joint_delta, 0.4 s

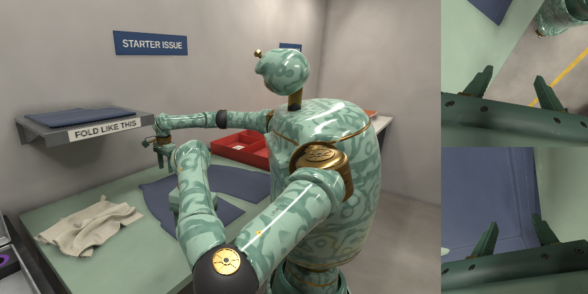R joints 93 49 -79 81 120 -113 20, 585 -332 81, 0 0 -100, 76 -66 0, 60. L joints 85 50 -65 132 139 -134 19, 390 199 126, -1 0 -100, -94 34 1, 74. Torso joints 234. Base. Camera 310 753 554, 2 -95 -32, -100 -2 -1

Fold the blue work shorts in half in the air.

R477417508386451535449494 L464361491406455458413486 T502 B500500500
